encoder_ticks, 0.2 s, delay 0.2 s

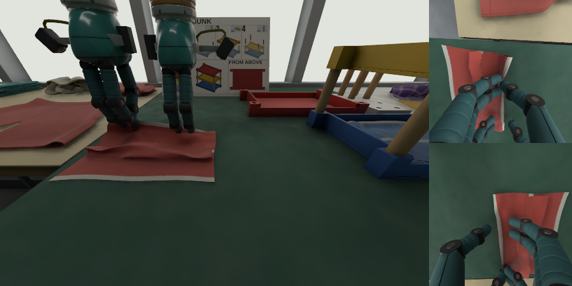R joints 112 30 -80 94 -90 84 87, 446 56 36, 0 0 -100, -100 -2 0, 29, tips 0 -24 145, 12 22 147, -12 22 147. L joints 112 68 -89 119 -86 76 75, 439 160 45, 0 0 -100, 100 0 0, 0, tips 0 7 147, 12 -6 148, -12 -4 147. Torso joints 398. Base. Head 0 32. Camera 187 0 145, 85 0 -53, 0 -100 0
3327,2393,1140,3121,1021,3006,3040,29,0,-24,145,12,22,147,-12,22,147,3327,2825,1040,3406,1065,2908,2899,0,0,7,147,12,-6,148,-12,-4,147,398,0,0,2048,2049,2412

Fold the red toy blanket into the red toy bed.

3312,2387,1130,3117,1005,2993,3039,29,0,-23,145,12,22,146,-12,22,147,3327,2826,1040,3406,1065,2908,2899,0,0,-4,142,12,4,144,-12,3,144,398,0,0,2048,2048,2411
